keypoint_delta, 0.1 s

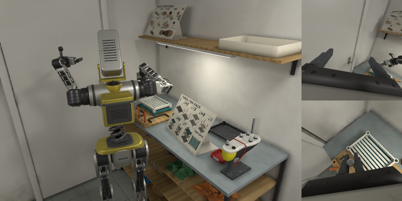R -86 634 1940, -7 81 58, 99 0 11, 15. L -570 340 1645, 16 7 99, 98 7 -16, 110. Base. Camera 914, -1 38 92, 100 3 0

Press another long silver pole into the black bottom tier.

R501500500514499501484499497 L500500499 B500500435
